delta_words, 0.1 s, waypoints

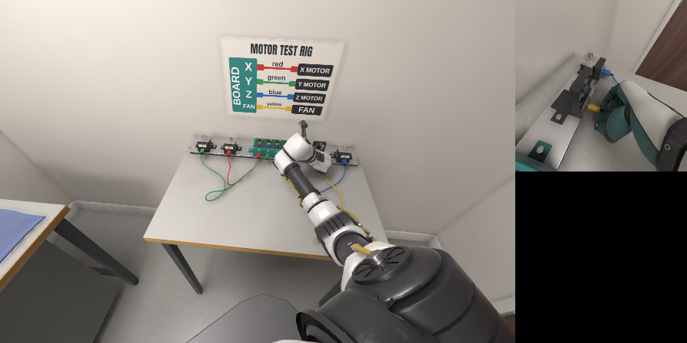R 254 608 619, 4 91 42, 99 0 -10, 0, tips 17 38 107, 18 58 108, 6 43 74, -10 40 66, -22 39 59. Base. Head -34 45. Camera 631, 1 72 69, 100 -2 0

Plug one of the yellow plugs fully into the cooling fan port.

R right 1 down 1 tipaway 0 open 1t501502497i501495497m500500499r500500499l500500500 B500501500 E499500
